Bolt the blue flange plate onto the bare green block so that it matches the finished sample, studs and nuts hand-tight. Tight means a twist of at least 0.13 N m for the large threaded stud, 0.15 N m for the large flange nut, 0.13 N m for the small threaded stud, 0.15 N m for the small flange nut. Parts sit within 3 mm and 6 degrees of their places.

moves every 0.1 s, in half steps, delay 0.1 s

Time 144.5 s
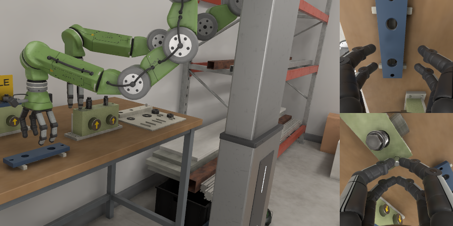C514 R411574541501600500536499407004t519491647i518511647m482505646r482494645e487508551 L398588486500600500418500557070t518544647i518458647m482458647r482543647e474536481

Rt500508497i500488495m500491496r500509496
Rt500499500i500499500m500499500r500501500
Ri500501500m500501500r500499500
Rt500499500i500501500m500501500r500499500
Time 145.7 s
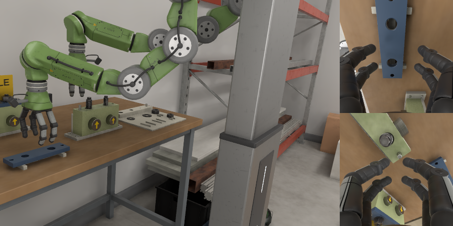C514 R412560544500600500534500406021t519482646i518518647m482517646r482483646e488508552 L397588486500600500418500557070t518544647i518458647m482458647r482543647e474536481

R551494607500522498500
R554500618500524498500
R556504620500526498500
R556508622500526498500
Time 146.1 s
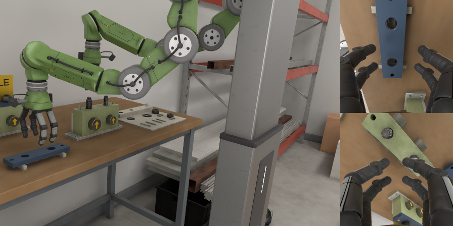C514 R422559566499600499518500402020t519482646i518518647m482518646r482483646e496516561 L398588486500600500418500557070t518544647i518458647m482458647r482543647e474536481

R554514620500526498500
R554520620502526498500
R554528618502524498500
R553534616500524498500
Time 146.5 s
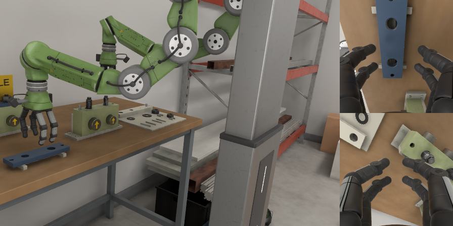C514 R433562591500600500499500400020t519482646i518518647m482518646r482483646e504521572 L398588486500600500418500557070t518544647i518458647m482458647r482543647e474536481

R553536616500526498500
R553536616502526500500
R553536614502526500500
R553536614502524500500
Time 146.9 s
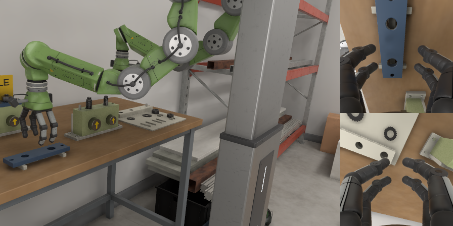C514 R444571616500600499481499402020t519482646i518518647m482518646r482483646e511526582 L397588486500600500418500557070t518544647i518458647m482458647r482543647e474536481

R551536613502524500500
R551536613502526500500
R551536613502526500500
R552536611502524500500
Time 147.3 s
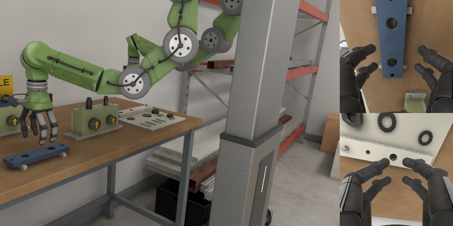C514 R455579640500600499463500407020t519482646i518518647m482518646r482483646e515527592 L398588486500600500418500557070t518544647i518458647m482458647r482543647e474536481

R550534609502524500500
R547532604502524500500
R537524584502518500500
R527516555502512500500
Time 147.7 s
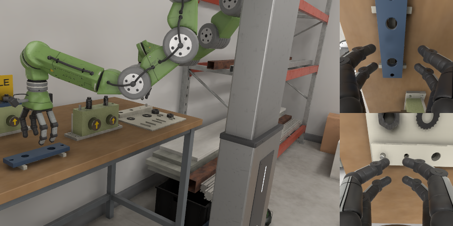C514 R466586663501600499447500415020t519482646i518518647m482518646r482483646e517522604 L398588486500600500418500557070t518544647i518458647m482458647r482543647e474536481

R515506526
R505500507
hold
hold
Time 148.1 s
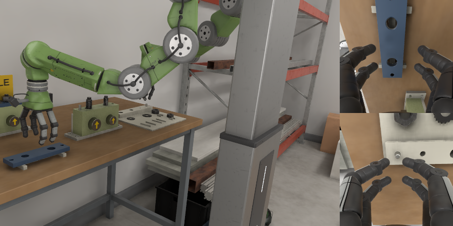C514 R468588668501600500444500417020t519482646i518518647m482518646r482483646e517519609 L398588486500600500418500557070t518544647i518458647m482458647r482543647e474536481

hold
hold
R501498496
R499498494
hold
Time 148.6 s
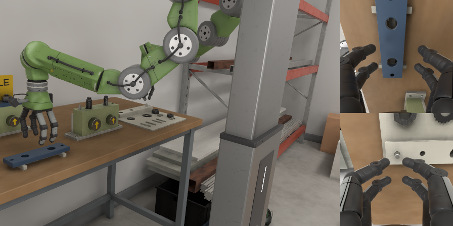C514 R468588668501600500444500417020t519482646i518518647m482518646r482483646e517519609 L398588486500600500418500557070t518544647i518458647m482458647r482543647e474536481

hold
R502498498
hold
R502506498
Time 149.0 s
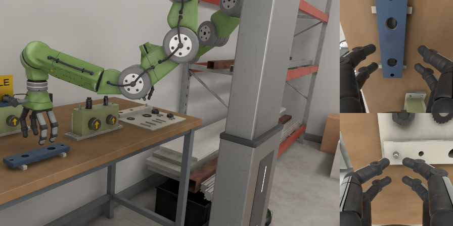C514 R467588667501600500444500417020t519482646i518518647m482518646r482483646e517519608 L398588486500600500418500557070t518544647i518458647m482458647r482543647e474536481

R504520499500502502500
R504532499
R502534498502500502500
R502526498
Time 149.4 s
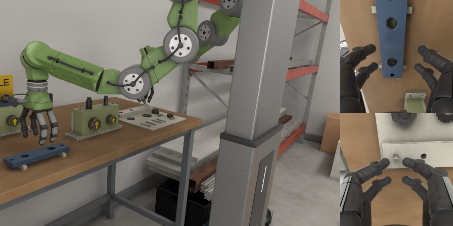C514 R468593667500600500443500418020t519482646i518518647m482518646r482483646e517519609 L398588486500600500418500557070t518544647i518458647m482458647r482543647e474536481

R502512498
R502502498500500500500
hold
R502498498
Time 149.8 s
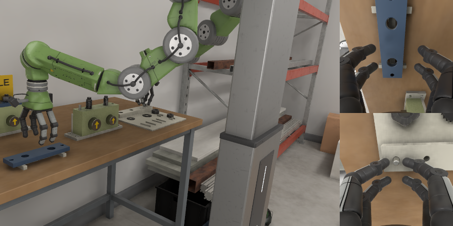C514 R468596668500600500444500417020t519482646i518518647m482518646r482483646e517520609 L398588486500600500418500557070t518544647i518458647m482458647r482543647e474536481

hold
Rt500505500i500495500m500496500r500504500
hold
Rt500505500i500495500m500496500r500504500
Rt500505500i500495500m500495500r500504500
Rt500505500i500495500r500504500
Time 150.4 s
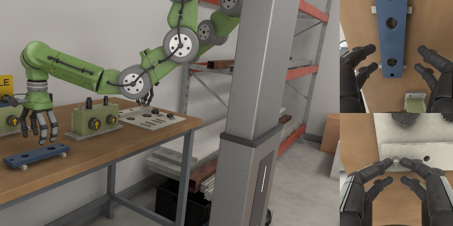C514 R468596668500600500444500417011t519487646i518514647m482514646r482486646e517519609 L398588486500600500418500557070t518544647i518458647m482458647r482543647e474536481

Rt500502500i500497500m500495500r500504500
Rt500499499i500500499m500495500r500504500
Rt500499499m500495500r500504500
Rm500495500r500504500
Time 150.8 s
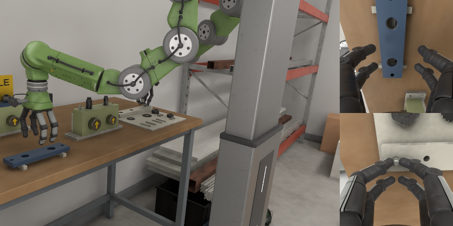C514 R468596668500600500444500417008t519488647i518512647m482509647r482490646e517519609 L398588486500600500418500557070t518544647i518458647m482458647r482543647e474536481

Rr500504500
Rt500505498i500492497m500494497r500506497
Rt500510496i500485494m500486493r500513493
Rt500514494i500480491m500481489r500519490
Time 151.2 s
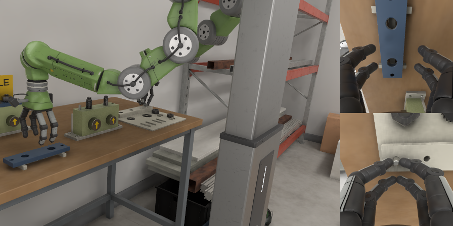C514 R468596668500600500444500417008t519488646i518512646m482506647r482493647e517519609 L398588486500600500418500557070t518544647i518458647m482458647r482543647e474536481

hold
Rr500517491
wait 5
R505498497
hold
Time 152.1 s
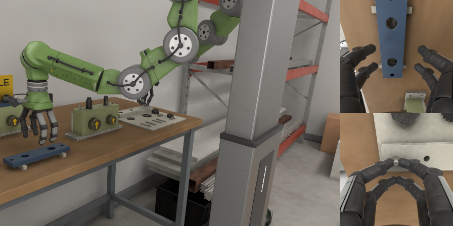C514 R468596668500600500444500417005t519490646i518510646m482505646r482494646e517519609 L398588486500600500418500557070t518544647i518458647m482458647r482543647e474536481

hold
R502496498
hold
R502494498
